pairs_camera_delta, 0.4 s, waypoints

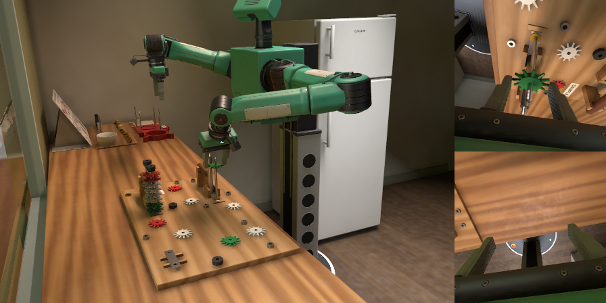R -284 -236 1710, 4 95 30, -32 -27 91, 110. L -40 35 1333, -12 74 67, -93 16 -34, 55. Base. Camera 580, -4 -95 -30

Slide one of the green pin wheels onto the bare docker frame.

R: position x=+0 y=+0 z=+0 rotation rx=+0.1 ry=+0.0 rz=+0.0 | L: position x=+3 y=+66 z=+20 rotation rx=-0.1 ry=-0.1 rz=+0.0 grip=-10 | base forward=+0 left=+0 turn_left=+0.0
